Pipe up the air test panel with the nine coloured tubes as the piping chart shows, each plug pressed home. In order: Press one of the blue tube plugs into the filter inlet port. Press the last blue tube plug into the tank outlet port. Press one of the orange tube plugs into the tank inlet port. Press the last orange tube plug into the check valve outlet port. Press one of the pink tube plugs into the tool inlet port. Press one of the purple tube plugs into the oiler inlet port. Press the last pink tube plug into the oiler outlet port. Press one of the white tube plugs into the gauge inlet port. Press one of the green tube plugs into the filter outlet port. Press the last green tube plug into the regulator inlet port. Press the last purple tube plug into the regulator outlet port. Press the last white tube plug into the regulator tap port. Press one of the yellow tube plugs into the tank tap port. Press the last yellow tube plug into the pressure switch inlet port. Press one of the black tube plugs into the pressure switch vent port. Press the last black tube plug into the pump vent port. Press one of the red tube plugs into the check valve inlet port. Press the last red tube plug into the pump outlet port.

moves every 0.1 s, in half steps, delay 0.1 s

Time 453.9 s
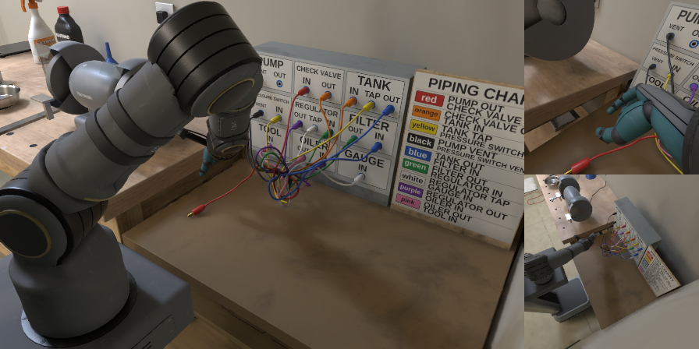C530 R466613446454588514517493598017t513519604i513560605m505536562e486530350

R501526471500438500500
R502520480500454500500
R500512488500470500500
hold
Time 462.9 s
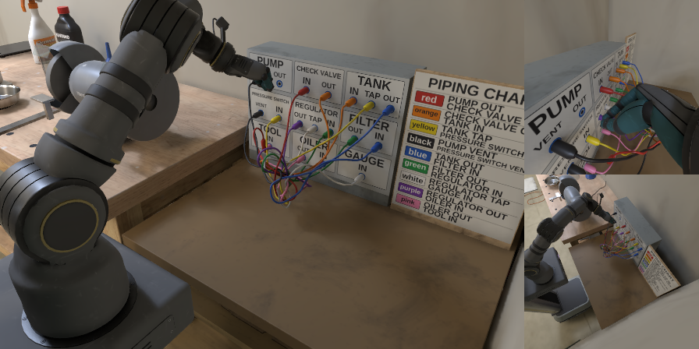C530 R500577478540574554580500440000t512534605i515542605m506537558e464528391

hold
hold
hold
hold
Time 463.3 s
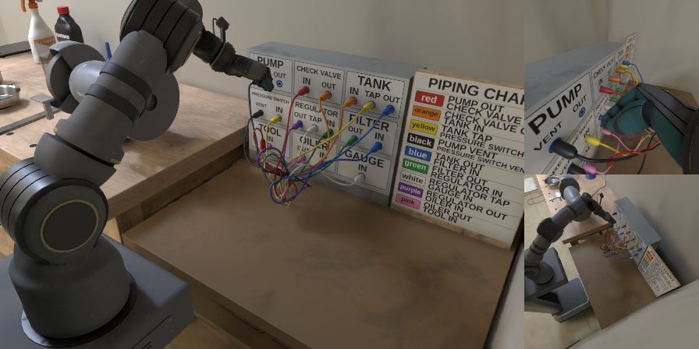C530 R500577478540574554580500440000t512534605i515542605m506537558e464528391

Rt500503499
R500498496i500498499
R494494490t500498499i499504500m500500502
R486490478500498500500t501492500i499510501m500500504
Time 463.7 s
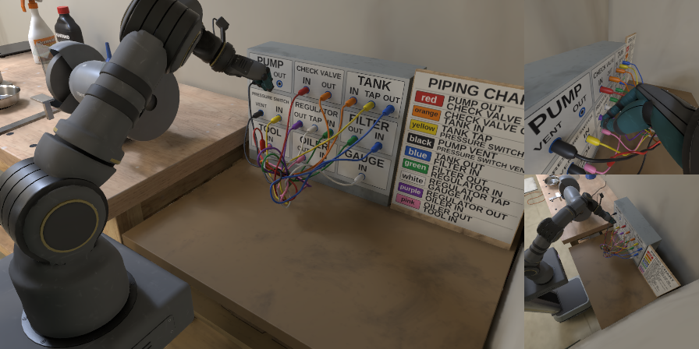C530 R500577478540574554580500440000t512533605i514543605m506537558e464528390

R476484466497494499500t501490500i499512500m500500504
R472482459493486497500
R475484461487472494500
R482490469480456491500i499502500
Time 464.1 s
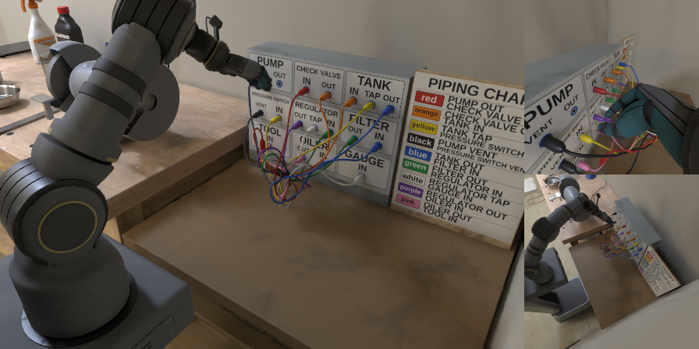C530 R496575473538575554583498444008t513524604i513554605m506537562e462521384

R491496478475440487500
R497500483472430482500
R500502488473424479500
R501504490476424477500
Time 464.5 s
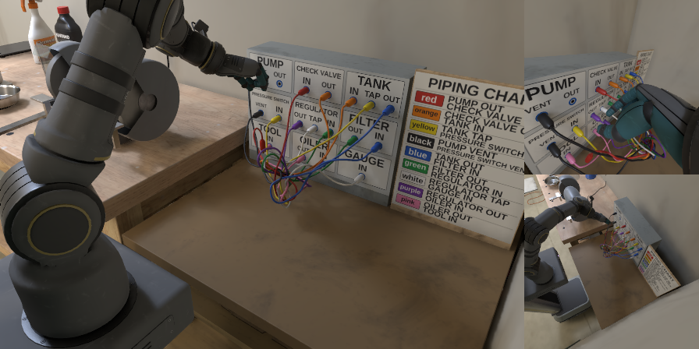C530 R494574469526580554596485477010t513523604i513555605m506537562e459514373

R501504490478422476500
R501504490481422474500
R501504490484420475500t500501500e475480452
R501504490486420478500e488486458
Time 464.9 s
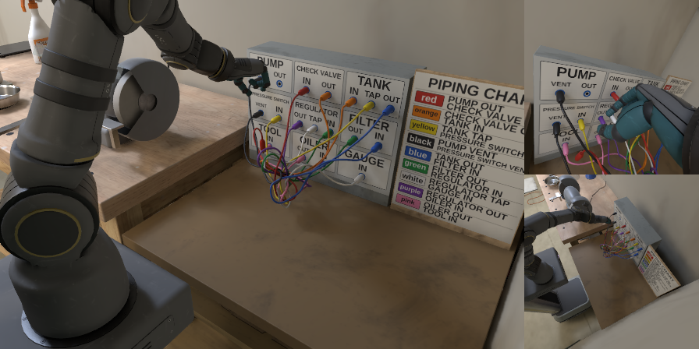C530 R493575468514584553592470524010t513523604i513555605m506537562e454510364

R501506490485418481500e512496459
R500508488485418481500
R501508490487418482500
R502504489488418484500
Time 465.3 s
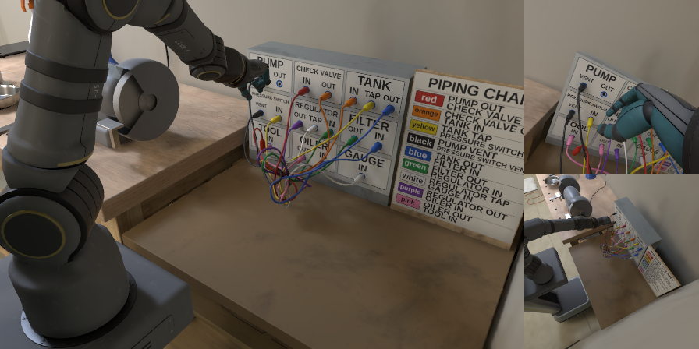C530 R492577466500587548566463566009t513524604i513555605m506537562e459510357

R505500492488418484500
R503500493487418482500
R501502494487418482500
R501504494485418481500
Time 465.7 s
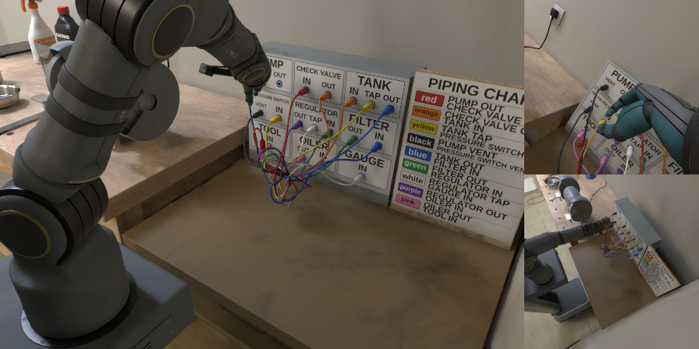C530 R492578464489592538524466591009t513524604i513555605m506537562e473518352

R501506494485420481500
R503508498487424480500
R506516506491434482500
R511522517497448483500
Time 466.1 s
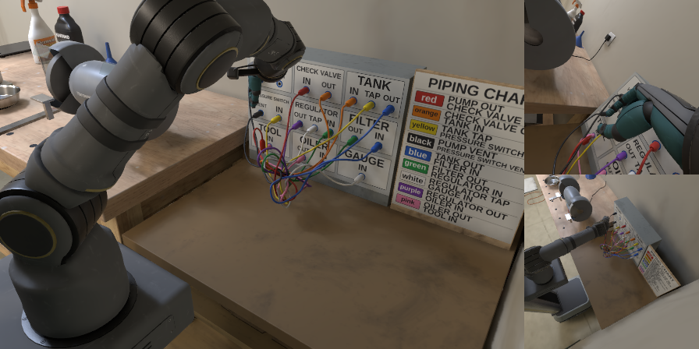C530 R492579463486596524476473593009t513524604i513555605m506537562e481526358

R518528529502466489500
R520530532505480492500
R518526529505490497500
R513518520
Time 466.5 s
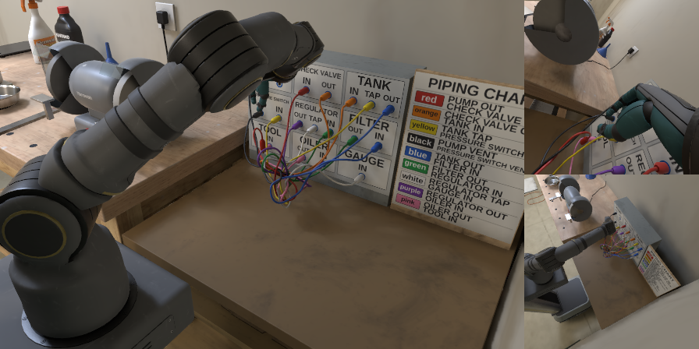C530 R495584467487597522456475586009t513524604i513555605m506537562e486534365

R506508510502498499500
hold
R500500500
hold
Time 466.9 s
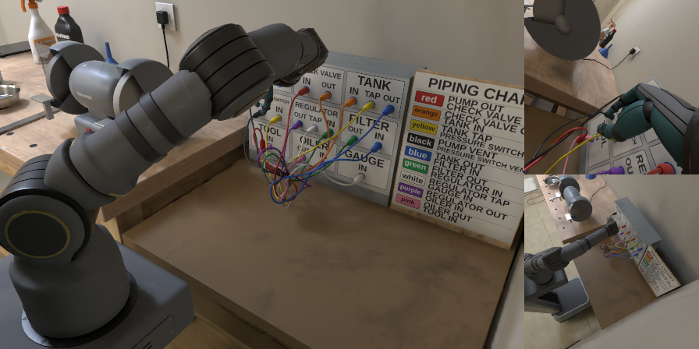C530 R496585469488597522454474585009t513524604i513555605m506537562e487535366

hold
R501508502499502503500
R503518505495506508500
R506534510492510514500
R507544512493514519500
R505550511495512518500
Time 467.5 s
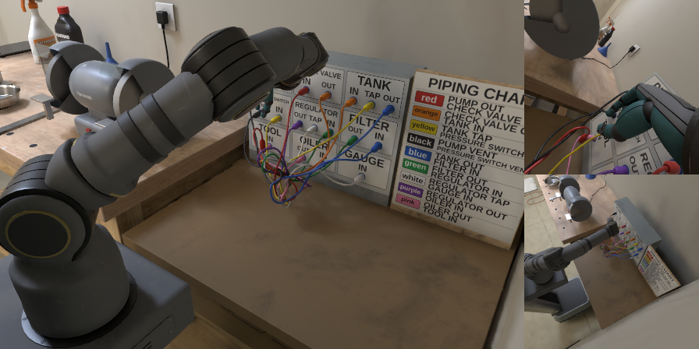C530 R496589470484597520459475588009t513524604i513555605m506537562e488538368

R501548509494510513500
R500542507496506509500
R496536505
R497530502499502503500
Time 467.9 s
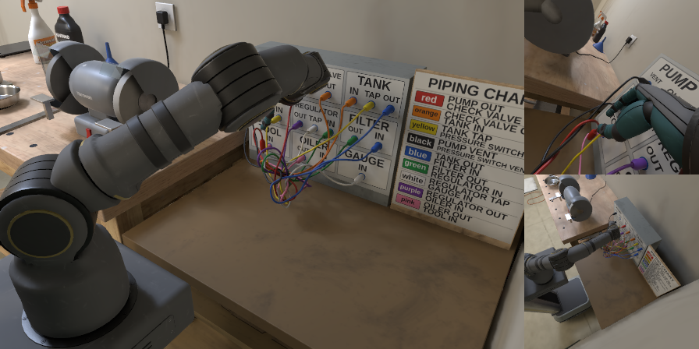C530 R496597472477596519466474590009t513524604i513555605m506537562e490542370

R496522500
R498512501500502500500
hold
hold
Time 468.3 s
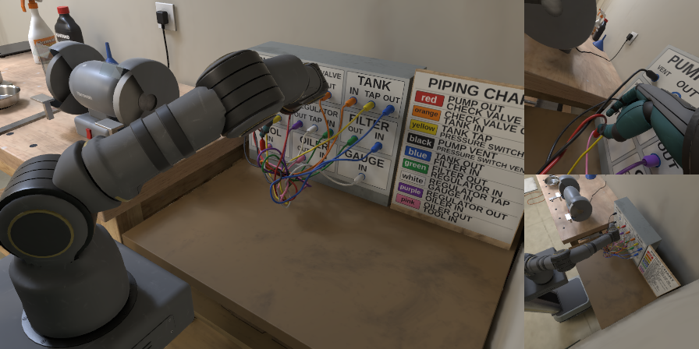C530 R496601472476595519467474591009t513524604i513555605m506537562e490543370

hold
Rt500502500i500498500
Rt500504500i501496500
Rt500504500
Rt500504500i501496500
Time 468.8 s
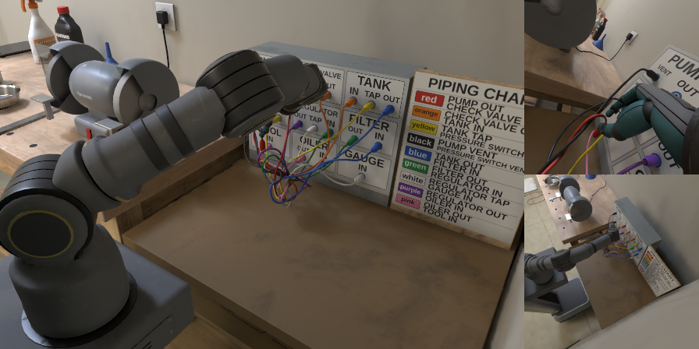C530 R496601472477595519467474591005t513527604i513552605m506537562e490543370

Rt500504500i500496500
Rt500504500i500496500
Rt499504500i500495500
Rt499504500i500495500
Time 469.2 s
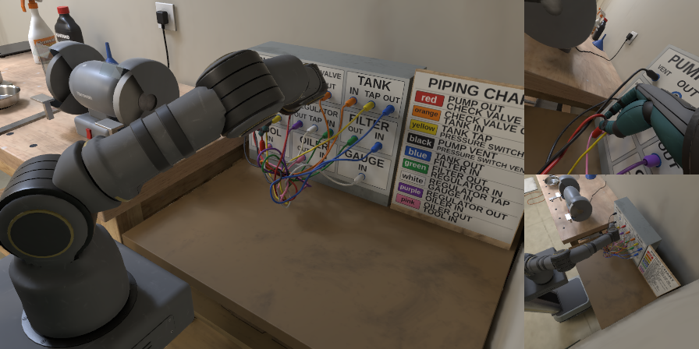C530 R496601472477595519467474591000t513531604i513548606m506537562e490543370

Rt500504500i501495500
Rt500505500i501494499
Rt500506500i501493498
Rt499508499i501493498
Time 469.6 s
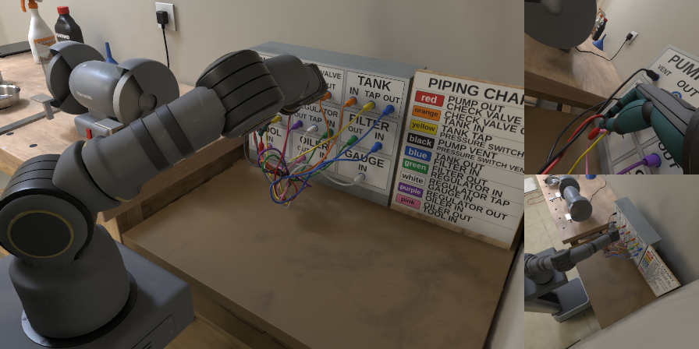C530 R496601472477595519467474591000t513532606i514545606m506537562e490543370

Rt500506498
Rt500510496i502488496m500500499
Rt501515494i503483494m500500497
Rt501517494i503483494
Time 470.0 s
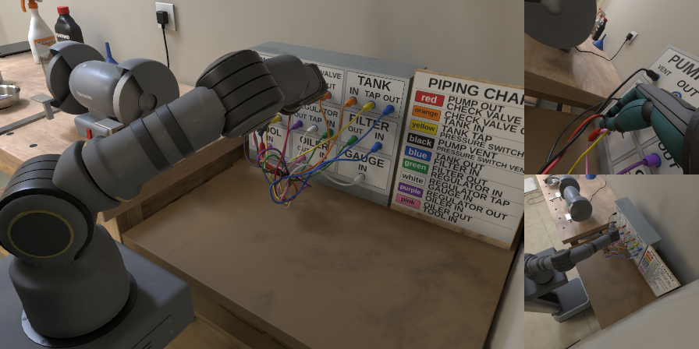C530 R496601472477595519467474591000t513533606i514545606m506537561e490543370

Rm500500497
Rm500500497
hold
Rm500500497
hold
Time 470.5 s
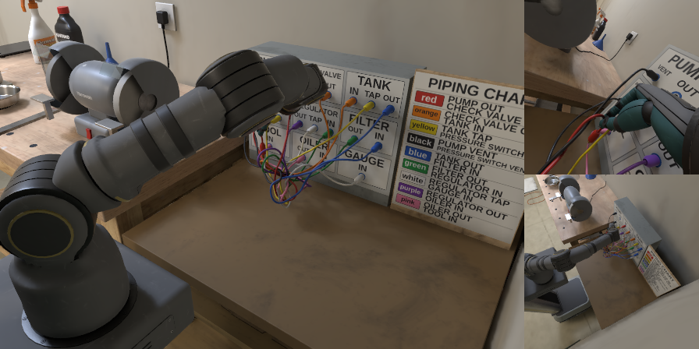C530 R496601472477595519467474591000t513533606i514544606m506537556e490543370

Rm500500498
Rm500500498
hold
R500498500m500501498
R502492499
R501484497
R502472496
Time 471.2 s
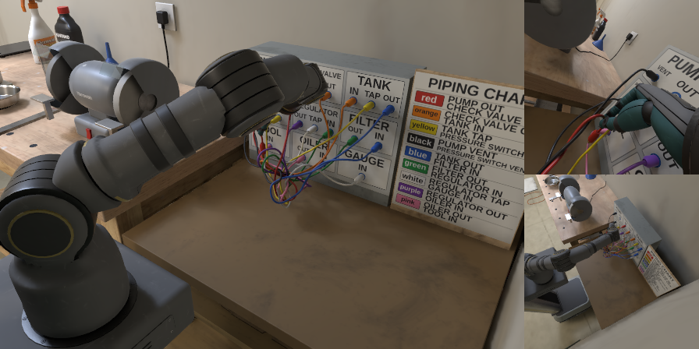C530 R496600472477595519467474591000t513533606i514544606m506538553e490543370

R501460494
R501450490497500499500
R499442487
R494442483496500498500
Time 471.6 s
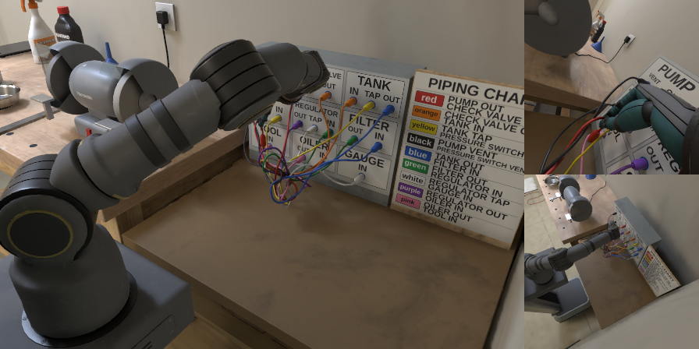C530 R496592471477596518467475591000t513533606i514544606m506538553e488538369

R494444483496500498500
R493454485
R495464489
R498480494498500501500
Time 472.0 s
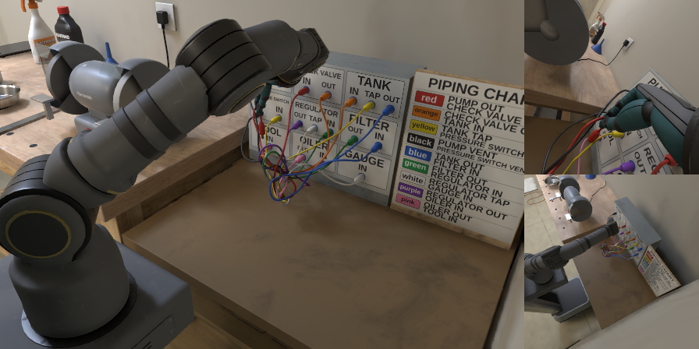C530 R495584468478596516467477591000t513533606i514544606m506538553e485533367

R500490496
hold
hold
hold
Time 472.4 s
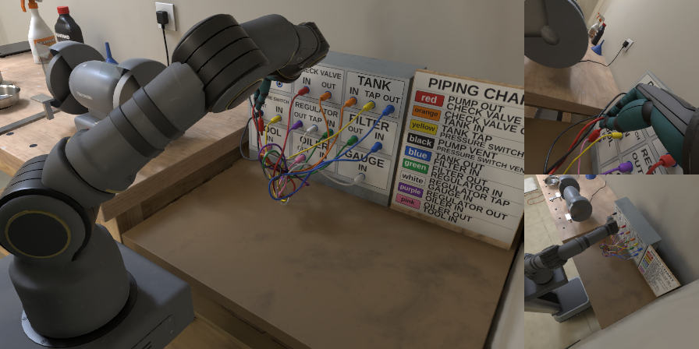C530 R495583467478596516467477592000t513533606i514544606m506538553e485533366

R496494498499498498500
R492490495500496496500
R484480489502494492500
R478474483503492486500
R469474477503490486500
